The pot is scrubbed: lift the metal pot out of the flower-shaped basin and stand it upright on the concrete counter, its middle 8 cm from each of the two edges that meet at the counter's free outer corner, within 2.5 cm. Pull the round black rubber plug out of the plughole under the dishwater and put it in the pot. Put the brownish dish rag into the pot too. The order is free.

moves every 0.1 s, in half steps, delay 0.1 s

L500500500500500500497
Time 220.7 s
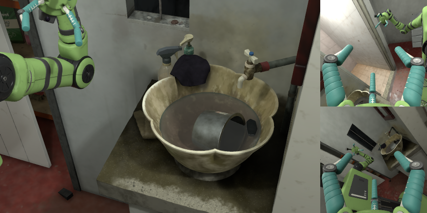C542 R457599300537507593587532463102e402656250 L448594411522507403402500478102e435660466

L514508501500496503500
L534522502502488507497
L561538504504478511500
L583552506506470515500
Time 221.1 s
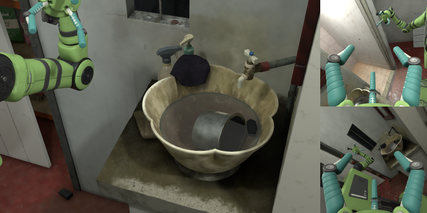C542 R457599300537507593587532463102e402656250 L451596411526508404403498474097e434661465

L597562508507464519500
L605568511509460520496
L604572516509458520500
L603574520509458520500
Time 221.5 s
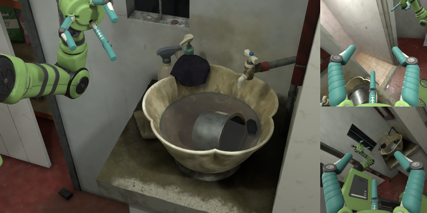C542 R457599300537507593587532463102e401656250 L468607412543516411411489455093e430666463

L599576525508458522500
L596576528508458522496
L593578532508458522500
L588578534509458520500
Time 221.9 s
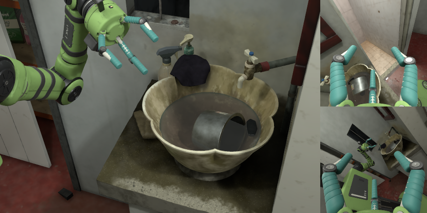C542 R457599300537507593587532463102e401656250 L485620416561526425427482434089e426669462

L583580538511458522500
L578580541509458520496
L572580544508458522500
L568580546508456522500
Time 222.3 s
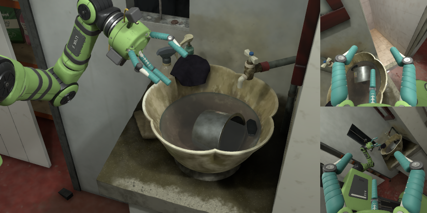C542 R457599300537507593587532463102e401656250 L499633423572538443447478418085e422671462

L563580547509456520500
L557578547509458520496
L550576549509460520500
L546572548509460520500
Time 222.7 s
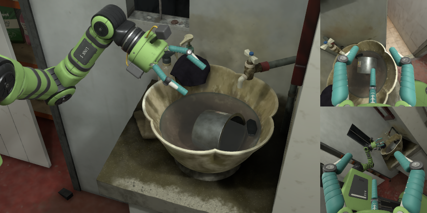C542 R457599300537507593587532463102e401656250 L510647430578550464472477407081e420671462

L538566545507464519500
L532556537506468515500
L520540527504478511500
L510522513503488505500
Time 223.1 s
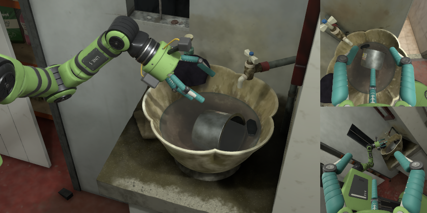C542 R457599300537507593587532463102e401656250 L517658438578560482494479402081e421670463

L503508505
hold
hold
L503500500500500500491
L518506497497496503500
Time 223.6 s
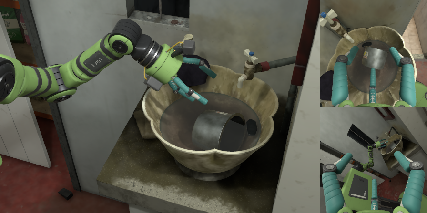C542 R457599300537507593587532463102e401656250 L517660439578561486498480402081e422669463

L539514493495490506475
L563520490491486508500
L578526487490482510477
L588532485488480511500
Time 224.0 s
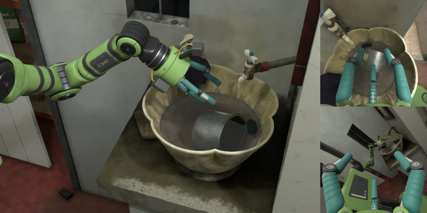C542 R457599300537507593587532463102e402656250 L523662438576563487503477403056e426668463

L589534483488480511485
L580540485491482511500
L564546488494486508500
L540548492495492503500
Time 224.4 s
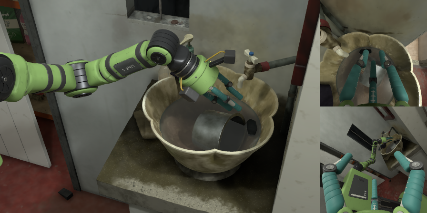C542 R457599300537507592587532462102e401656250 L538668435573568492516471405030e439664460

L519548495496496502500
L499538504
L483528514499498502500
L470510524500500503500
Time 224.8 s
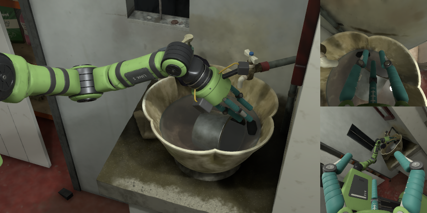C542 R457599300537507593587532463102e401656250 L543676434572569493520470407030e441666457

L462500531
L453498539501500506500
L447500542501500506500
L443504547501500506500
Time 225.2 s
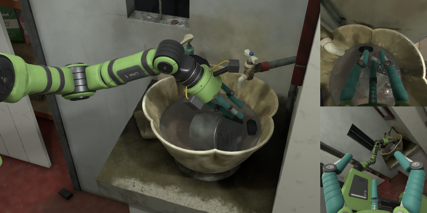C542 R457599300537507593587532463102e402656250 L537676439571570493521470407029e436666460

L443508547501500506500
L446512543499496507500
L449512533496492507504
L458510520492486506500
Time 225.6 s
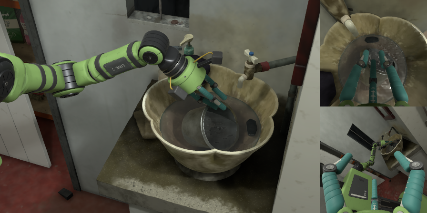C542 R457599300537507593587532463102e402656250 L527676447569572493522470407029e427667464

L465506505486480504506
L474502491482472503500
L478500482478466505504
L483498473476462506500
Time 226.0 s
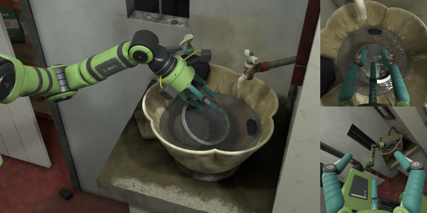C542 R457599301537507593587532463102e402656250 L521677449568574496533465412040e422670463

L485500472476460506505
L486500470476460506500
L483500470475460505504
L485498472475462505500
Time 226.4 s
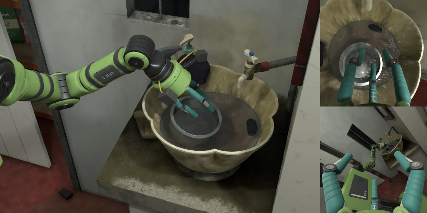C542 R457599300537507593587532463102e402656250 L518677444565576501553455428049e425673459

L485500472478464505500e514508486
L486500476481468505500e510494503
L490500481485474503500e504486514
L493500489490484502500e503486513
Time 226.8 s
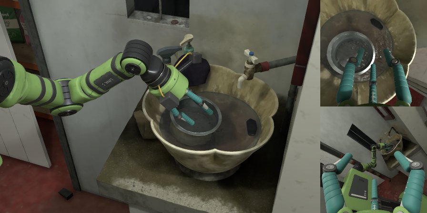C542 R457599300537507593587532463102e402656250 L515677439563578504568448448053e427675456

L497500495494492501503
hold
hold
hold
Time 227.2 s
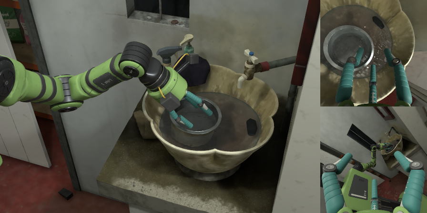C542 R457599300537507593587532463102e401656250 L514677438562578505572446456056e427673457

hold
hold
hold
hold
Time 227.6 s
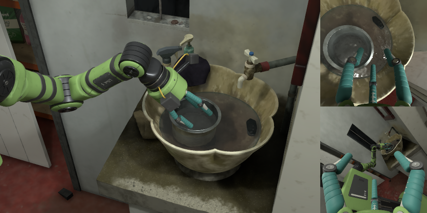C542 R457599300537507593587532463102e401656250 L514677438562578505572446456056e427674457

hold
hold
hold
hold
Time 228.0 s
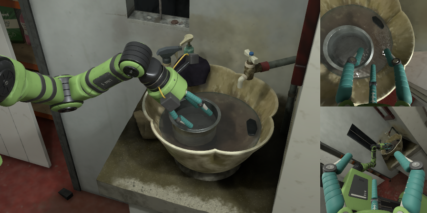C542 R457599300537507593587532463102e401656250 L514677438562578505572446456056e427674457

hold
hold
hold
hold
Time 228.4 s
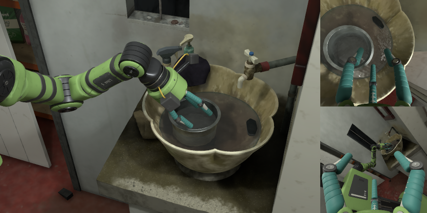C542 R457599300537507593587532463102e401656250 L514677438562578505572446456056e427674457

hold
hold
hold
hold
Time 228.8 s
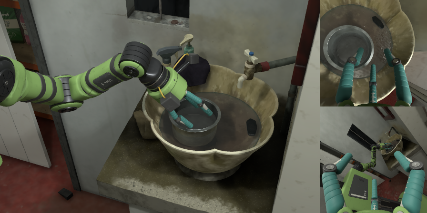C542 R457599300537507593587532463102e401656250 L514677438562578505572446456056e427674457

hold
hold
hold
hold
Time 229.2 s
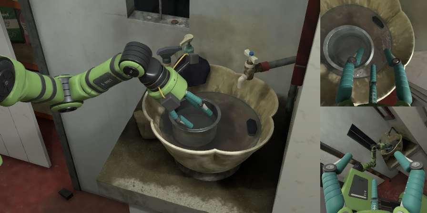C542 R457599300537507593587532463102e401656250 L514677438562578505572446456056e427674457

hold
hold
hold
hold
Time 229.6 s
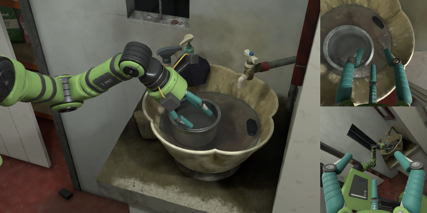C542 R457599300537507593587532463102e401656250 L514677438562578505572446456056e427674457

hold
hold
L500516497499500502496
L501534496499500502494
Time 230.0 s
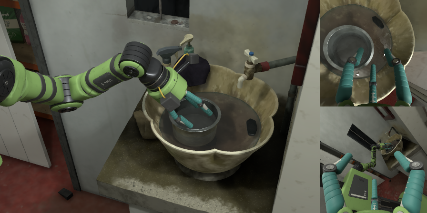C542 R457599300537507593587532463102e401656250 L514677438562578505572446456056e427674457

L502554494
L505560497
L507560498
L507552498
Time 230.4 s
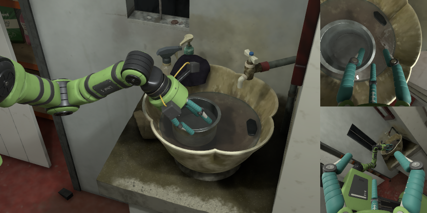C542 R457599300537507593587532463102e401656250 L515684437561579505572447456050e424676455

L506544499
L506534499
L503524500
hold
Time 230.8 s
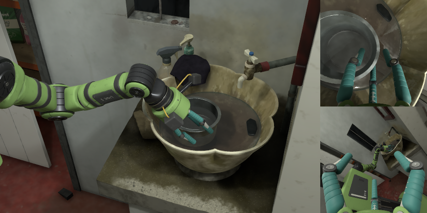C542 R457599300537507593587532463102e401656250 L516692437561579505572446456050e421678454

hold
L500500500501500498460
L500498500501500498460
L500498500500500500460
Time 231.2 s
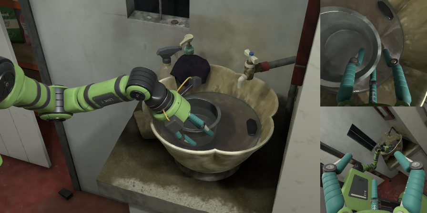C542 R457599300537507593587532463102e401656250 L516694437561579505572446456046e421679453

L500500500502500501473
L500504500
L498508499499500502500
hold
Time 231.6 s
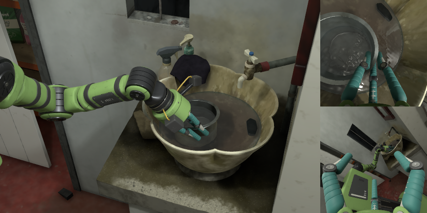C542 R457599300537507593587532463102e401656250 L516693437562578506571447454016e421678454

L497508500
hold
hold
hold
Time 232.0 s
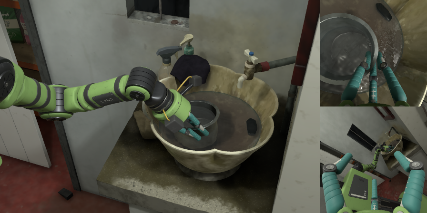C542 R457599300537507593587532463102e401656250 L516693437562578506571447454015e421678454

R500494503 L499502502
R500482503e500482500 L499490502e497484500
R502464501e500464500 L499472502e497466500
R500448500e501448498 L497450500e500450500
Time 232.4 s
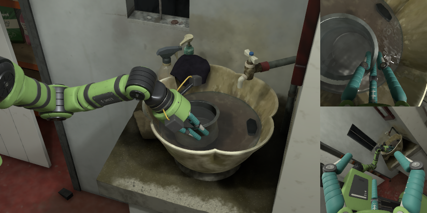C542 R457598300537507593587532463102e402655250 L516692437562578505571447454015e421678454

R498438499e504440498 L498436499e504444501
R498438499e504440498 L498434499e504444501
R498440499e503442500 L501436498e504444501
R500446500e500446500 L500438500e503444503
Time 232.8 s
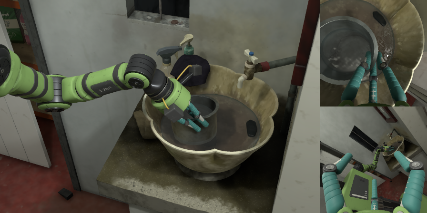C542 R457588301537507593587532463102e402646250 L516683437561579505572447456015e421669454

R498446499e500448500 L500440500e502446501
R498448499e500448500 L497440500e502446501
R497450497e497450500 L497442500e500446503
R497458497e496456502 L496450499e497448500
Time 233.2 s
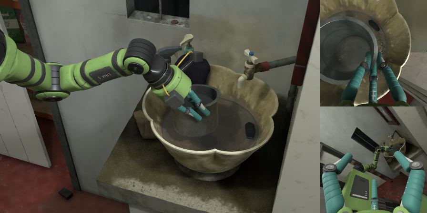C542 R457579301537507593587532463102e402636249 L516674437561579504572446456015e421660454

R497470497e492468504 L498464499e496458499
L498482499504500501500
hold
L497494500
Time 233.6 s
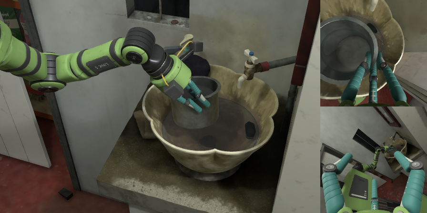C542 R457573301537507593587532463102e401630250 L516668437561579504572446456015e421653453

hold
hold
hold
hold
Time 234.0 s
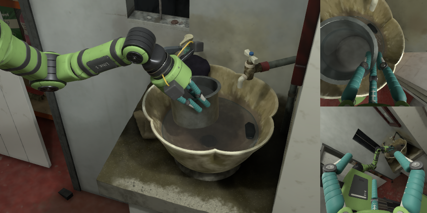C542 R457573301537507593587532463102e401630250 L516668437561579505572447456015e421652454

hold
hold
hold
hold
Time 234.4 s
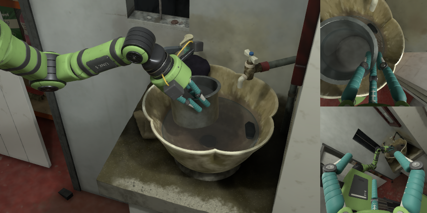C542 R457573301537507593587532463102e402630250 L516668437561579505572447456015e421652454

hold
hold
hold
hold
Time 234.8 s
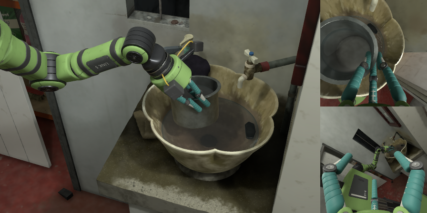C542 R457573301537507593587532463102e402630250 L516668437561579505572447456015e421652454

hold
hold
hold
hold
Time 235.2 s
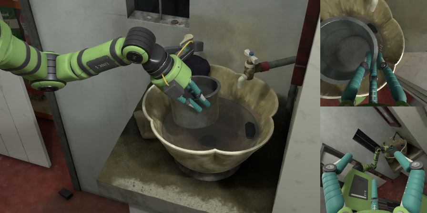C542 R457573301537507593587532463102e402630250 L516668437561579505572447456015e421652454

hold
hold
hold
hold
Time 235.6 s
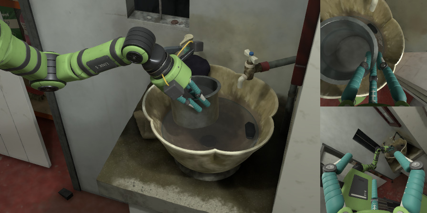C542 R457573301537507593587532463102e402630250 L516668437561579505572447456015e421652454

hold
hold
hold
hold
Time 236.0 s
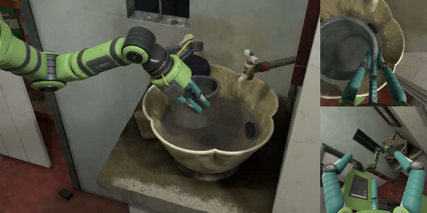C542 R457573301537507593587532463102e402630250 L516668437561579505572447456015e421652454

hold
hold
hold
hold
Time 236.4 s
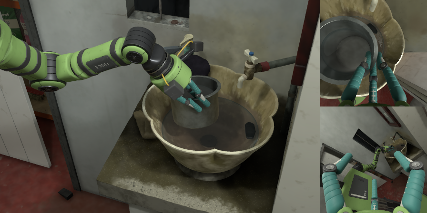C542 R457573301537507593587532463102e402630250 L516668437561579505572447456015e421652454

hold
hold
hold
hold
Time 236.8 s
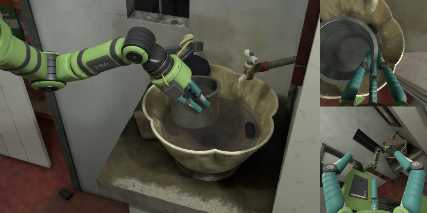C542 R457573301537507593587532463102e402630250 L516668437561579505572447456015e421652454

hold
hold
hold
hold
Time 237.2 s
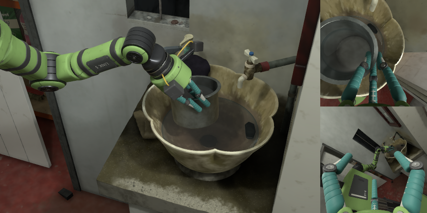C542 R457573301537507593587532463102e402630250 L516668437561579505572447456015e421652454

hold
hold
hold
hold
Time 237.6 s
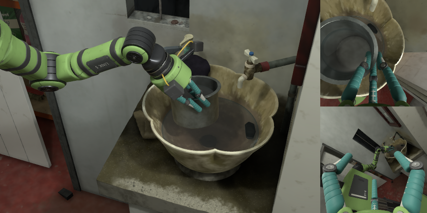C542 R457573301537507593587532463102e402630250 L516668437561579505572447456015e421652454

hold
hold
hold
hold
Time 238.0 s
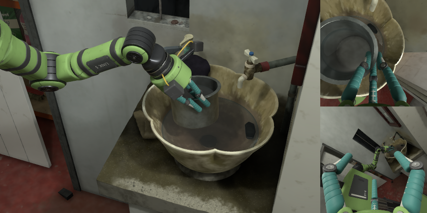C542 R457573301537507593587532463102e402630250 L516668437561579505572447456015e421652454

hold
hold
hold
hold
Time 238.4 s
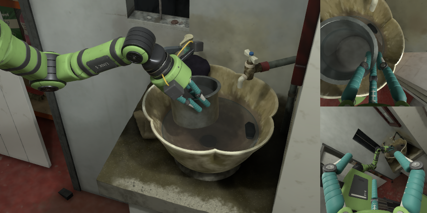C542 R457573301537507593587532463102e402630250 L516668437561579505572447456015e421652454

L500492503494498498500
L504488508487494497500
L507484514475490495500
R497500500 L507480516470488496500
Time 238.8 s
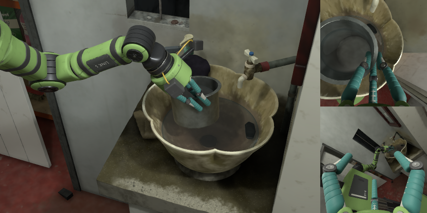C542 R457573300537507593587532463102e402630250 L517667437562579502572444459015e421653453

L509478518464486493500
L511476522462486492500
L511476522461486494500
L509476523461486494500
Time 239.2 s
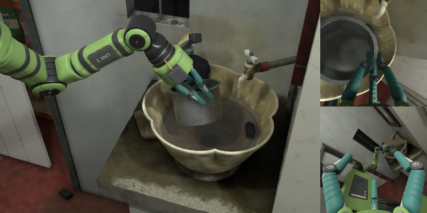C542 R457573301537507593587532463102e402630250 L519664441564576490573435478015e420654451

L505476522461484494500
L501478524460484492500
L497480526458484494500
L495480527458484494500
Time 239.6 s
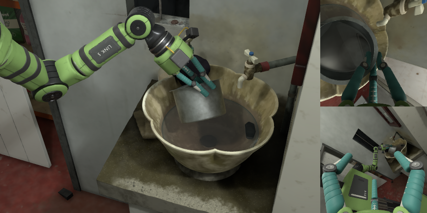C542 R457573301537507593587532463102e402630250 L520661445569569477571430501015e421656448

L495482527458486494500
L495484527458486494500
L495484527458486494500
L495486527458484494500
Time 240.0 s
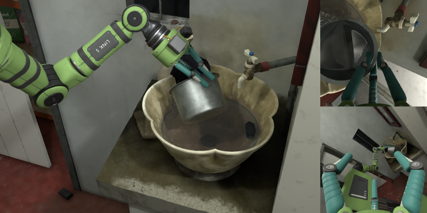C542 R457573301537507593587532463102e402630250 L520659450573559466567431526015e421658446

L494490526458484494500
L492496525458484494500
L492498525457486493500
L492502525457486493500
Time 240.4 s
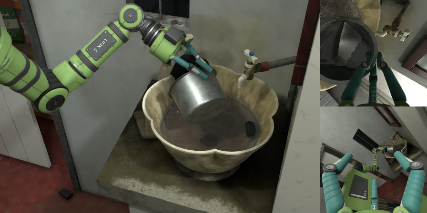C542 R457573301537507593587532463102e402630250 L519657454579547460562438549015e421659443

L491506524457486493500
L491508524458484494500
L491508524458486494500
L491506524458486494500
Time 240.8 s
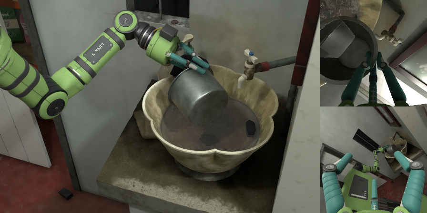C542 R457573301537507593587532463102e402630250 L518658459584532457554451568015e420661439

L493506521463488495500
L494504516470490496500
L497504510481494498500
hold
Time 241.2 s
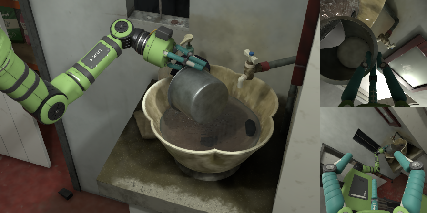C542 R457573301537507593587532463102e402630250 L517659462588520457547466581015e421663436

hold
hold
hold
hold
